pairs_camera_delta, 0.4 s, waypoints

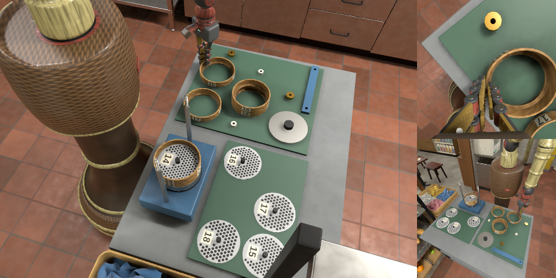R -10 -299 1280, 0 54 84, 63 65 -42, 2. Base. Camera 959, 0 -54 -84

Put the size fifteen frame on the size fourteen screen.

position x=-19 y=-6 z=-67 rotation rx=-0.1 ry=+0.1 rz=-0.1 grip=-2 | base forward=+0 left=+0 turn_left=+0.0
